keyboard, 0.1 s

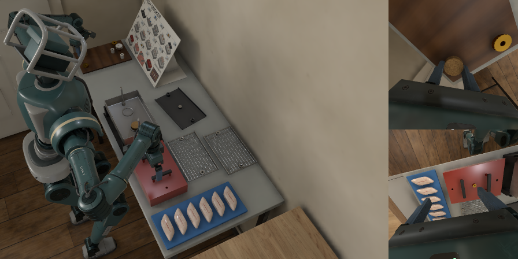R -118 1289 863, 0 100 0, -46 0 89, 110. L -571 1489 1743, -1 100 1, -42 0 -91, 42. Base. Camera 2319, 2 78 63, 100 -3 0

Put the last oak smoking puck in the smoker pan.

L> d4 r8 s8 x2
